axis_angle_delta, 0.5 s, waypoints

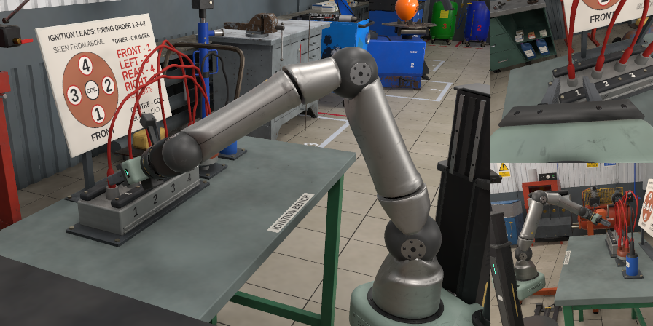R 562 -350 956, 32 -83 -45, -93 -36 0, 44. Base. Camera 832 754 1397, -43 -83 -35, -89 46 0

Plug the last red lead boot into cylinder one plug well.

position: -3.0 7.8 4.1; rotation: -0.22 -0.24 -0.95 0.4; gripper: 8.0
base: 0.0 0.0 0.0
